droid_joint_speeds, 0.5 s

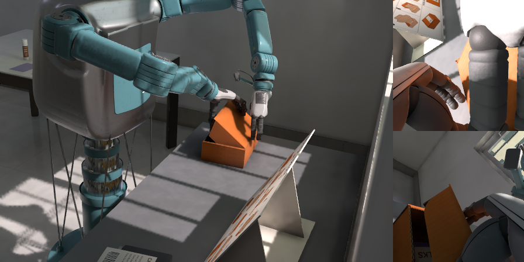R joints 89 4 -110 103 24 -41 74, 395 166 108, 11 23 -97, 49 84 25, 96, tips 17 -11 122, 20 109 123, 4 106 125. L joints -65 147 37 97 -58 20 151, 495 171 83, -6 14 -99, -42 89 15, 35, tips 13 -22 125, 21 -72 125, 4 -72 125. Torso joints 300. Base. Camera 991 -1230 763, -41 81 -42, 88 47 5

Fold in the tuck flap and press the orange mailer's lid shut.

[0.00, 0.00, 0.00, 0.00, 0.01, -0.02, 0.00, 0.10, -0.003, 0.001, 0.000, 0.002, -0.004, 0.002, 0.000, 0.000, 0.000, 0.00, 0.00, 0.00, 0.00, 0.00, 0.00, 0.00, 0.65, 0.002, 0.001, 0.000, 0.000, 0.000, 0.000, 0.000, 0.000, 0.000, 0.000, 0.000, 0.000, 0.000]
